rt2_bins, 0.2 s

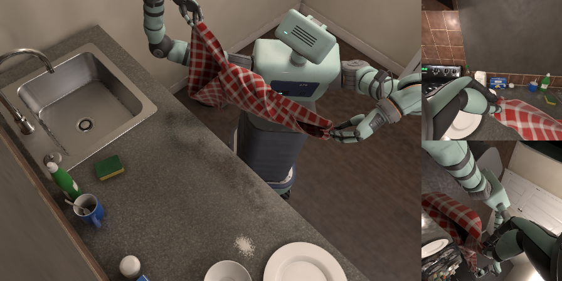R 168 -381 432, 88 37 -29, -46 79 -40, 0, tips 13 28 105, 18 38 104, 5 39 106. L 545 2 438, -24 -68 -70, -94 34 -1, 0, tips 13 -32 106, 18 -44 106, 4 -43 108. Camera 1025 -306 1159, -51 -1 -86, -5 100 2

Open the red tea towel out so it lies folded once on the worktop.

0 118 122 139 138 122 120 255 128 128 128 128 128 128 128 128 128 122 126 137 130 134 130 254 128 128 128 128 128 128 128 128 128
